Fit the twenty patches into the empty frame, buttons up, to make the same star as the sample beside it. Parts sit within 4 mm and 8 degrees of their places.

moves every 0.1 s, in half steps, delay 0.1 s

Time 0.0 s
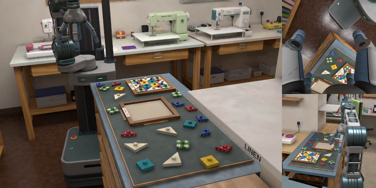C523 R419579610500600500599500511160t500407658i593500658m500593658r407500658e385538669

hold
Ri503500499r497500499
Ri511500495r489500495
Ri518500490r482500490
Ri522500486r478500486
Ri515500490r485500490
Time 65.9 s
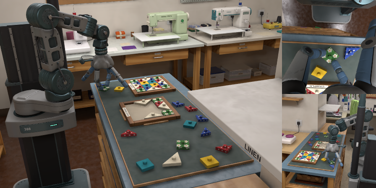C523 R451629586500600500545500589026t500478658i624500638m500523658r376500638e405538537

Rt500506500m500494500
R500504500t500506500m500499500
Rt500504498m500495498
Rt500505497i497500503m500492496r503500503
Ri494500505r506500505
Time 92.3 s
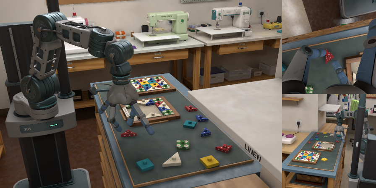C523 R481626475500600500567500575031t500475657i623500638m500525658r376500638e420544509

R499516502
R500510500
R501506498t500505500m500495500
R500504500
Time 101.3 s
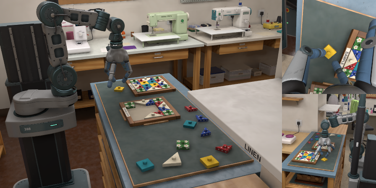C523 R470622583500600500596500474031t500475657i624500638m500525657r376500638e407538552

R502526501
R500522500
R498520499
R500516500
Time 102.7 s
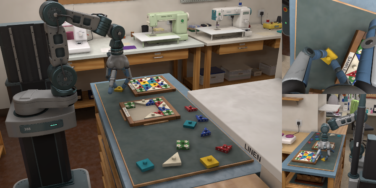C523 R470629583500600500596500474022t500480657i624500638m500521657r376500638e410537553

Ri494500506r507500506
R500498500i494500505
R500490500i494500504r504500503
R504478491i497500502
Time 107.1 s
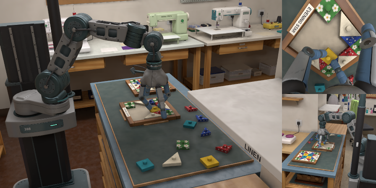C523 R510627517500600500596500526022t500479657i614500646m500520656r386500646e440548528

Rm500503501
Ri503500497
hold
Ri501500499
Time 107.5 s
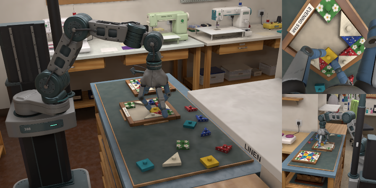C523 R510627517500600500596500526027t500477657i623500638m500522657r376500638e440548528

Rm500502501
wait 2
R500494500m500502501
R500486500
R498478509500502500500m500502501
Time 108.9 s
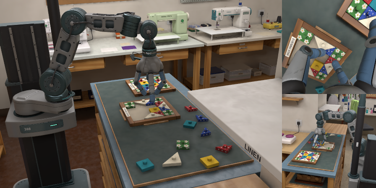C523 R507620536500600500600500503031t500475658i624500638m500525658r376500638e435543539

R492508544500516500500
R495506524500508500500
hold
hold
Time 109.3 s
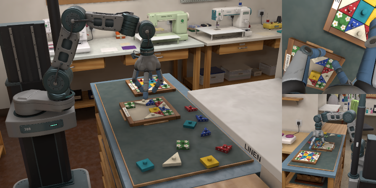C523 R504622548500600500599500489031t500475658i624500638m500525658r376500638e434543545

hold
hold
hold
B503500500
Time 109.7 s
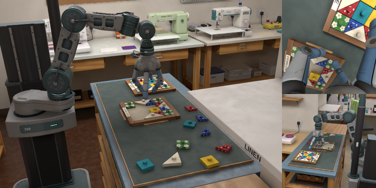C523 R504622548500600500599500489031t500475658i624500638m500525658r376500638e434543545

B510500500
B520500499
B531500499
B540500499
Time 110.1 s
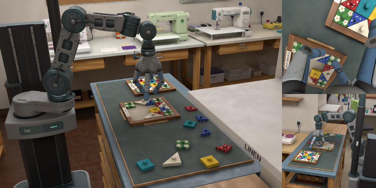C523 R506622543500600500599500489031t500475658i624500638m500525658r376500638e435543540

B548500499
B554500499
B560500500
B564500500
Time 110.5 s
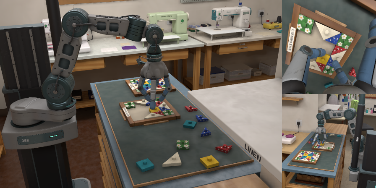C523 R512622521500600500599500489031t500475658i624500638m500525658r376500638e440543521

B566500499
B567500499
B567500499
B565500499
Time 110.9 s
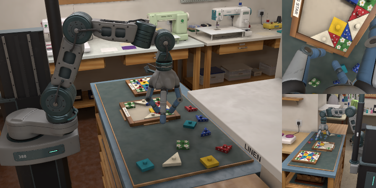C523 R519622493500600500599500489031t500475658i624500638m500525658r376500638e448543493

B560500499
B554500500
B548500500
B541500500
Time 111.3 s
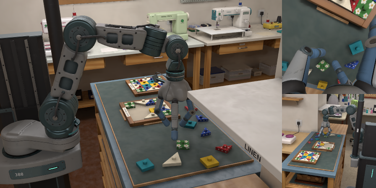C523 R526622468500600500599500488031t500475658i624500638m500525658r376500638e454543467

B532500500
B521500500
B511500500
hold
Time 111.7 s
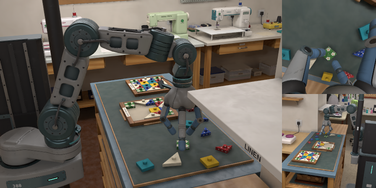C523 R529622455500600500599500488031t500475658i624500638m500525658r376500638e458543453

hold
hold
hold
hold
R504510498500498500500
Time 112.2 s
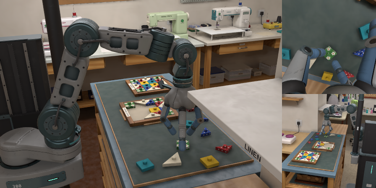C523 R529622455500600500599500488031t500475658i624500638m500525658r376500638e458543452

R509522494500496500500
R506526495
R501524498
R497520500
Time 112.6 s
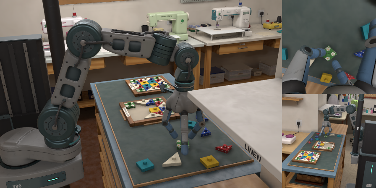C523 R530625455500600500600500490031t500475658i624500638m500525658r376500638e460543452

R500516500
R500512500
R500508500t500505500m500494500
R500504500
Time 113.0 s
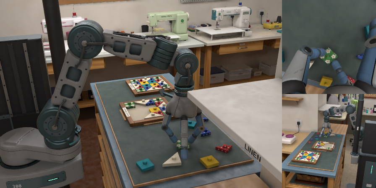C523 R530629455500600500600500490031t500475658i624500638m500525658r376500638e461544452

R500502500t500505500m500494500
Rt500505500m500493499
R500504500t500501500m500493499
Rt500502499m500496498
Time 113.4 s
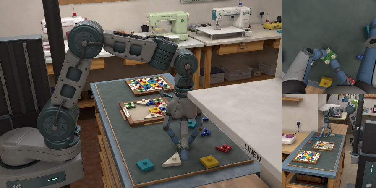C523 R530629455500600500600500490021t500479658i624500638m500519658r376500638e461544452

Rt500505497i498500502m500492496r503500503
Ri496500504r506500505
Ri495500504r507500506
Ri493500505r506500505
R498500499i493500505r507500505
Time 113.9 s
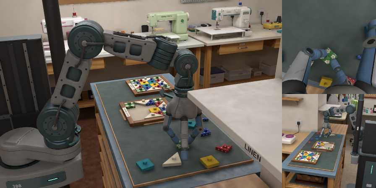C523 R530629455500600500600500490021t500479658i622500640m500519658r379500641e461544452

R498492499r507500505
R492480507500498500500
R485466521500496500500i497500502r506500504
R469460542500492500500
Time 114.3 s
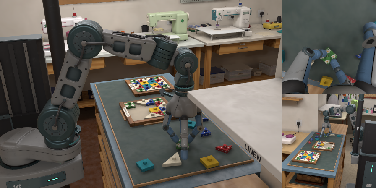C523 R530628455500600500600500490021t500479658i614500645m500519658r388500648e460543452

R454458563500486500500
R440464578500484500500i498500502r502500501
R435476584500482500500
R434486586500482503500
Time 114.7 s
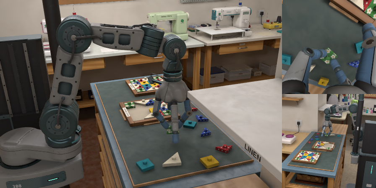C523 R523620465501600500600499498021t500479658i612500647m500519658r392500650e451540455

R433494587500482503500i496500503
R433500587502482501500
R434504586500480500500
R437506582500482500500
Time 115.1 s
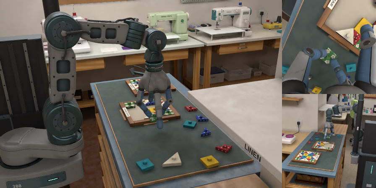C523 R507618485501600500599499512021t500479658i609500650m500519658r393500651e441538459

R440510578500484503500
R451510563500486503500
R465508544502490501500
R480504527502494501500
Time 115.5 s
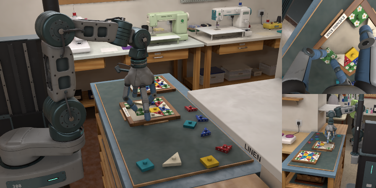C523 R495620501500600499597500524021t500479658i608500650m500519658r393500651e436538462

R490502510
hold
hold
hold
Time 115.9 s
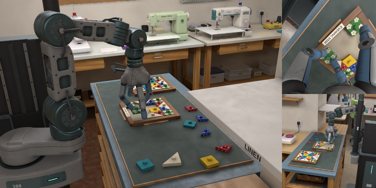C523 R492620504500600500596500527021t500479658i608500650m500519658r393500651e436538463

R501502498
R501508498
R501510498500498500500
R500512500
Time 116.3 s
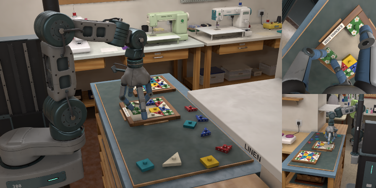C523 R492621504500600500596500526021t500479658i608500650m500519658r393500651e436538463

R500512500
R500512500
R500510500
R500510500
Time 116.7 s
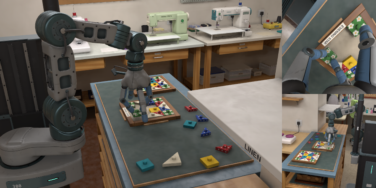C523 R493624504500600500596500527021t500479658i608500650m500519658r393500651e437538463

R500512500
R500512497
R499508494
R499506492
